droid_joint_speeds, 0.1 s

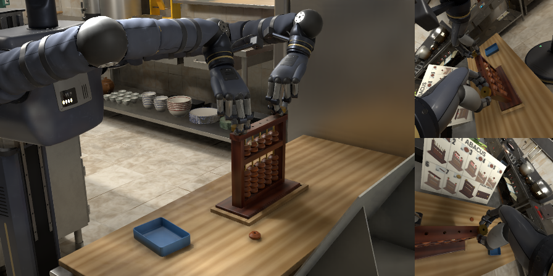R joints 109 -3 -100 78 79 -103 119, 551 46 230, 0 -1 -100, 73 -68 0, 21, tips 15 30 124, 23 66 125, 7 66 125, -9 40 63, -21 39 57. L joints 92 40 -78 63 121 -91 -71, 592 217 231, 0 -1 -100, 16 99 0, 21, tips 15 -29 124, 24 -65 125, 6 -64 125, -10 -40 63, -21 -39 57. Torso joints 647. Base. Camera 1025 -986 614, -44 83 -34, 89 46 -3

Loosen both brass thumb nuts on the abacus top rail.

[0.00, 0.00, 0.00, 0.01, 0.00, 0.00, 0.01, 0.94, 0.000, 0.000, 0.000, 0.000, 0.000, 0.000, 0.000, 0.000, 0.000, 0.000, 0.000, 0.000, 0.008, 0.011, -0.012, 0.00, 0.01, 0.00, 0.01, 0.00, 0.00, 0.00, 0.94, 0.000, 0.000, 0.000, -0.001, 0.009, -0.001, 0.000, 0.010, -0.006, 0.000, 0.001, -0.010, 0.000, 0.000, 0.000, 0.000, 0.000, 0.000, 0.00]
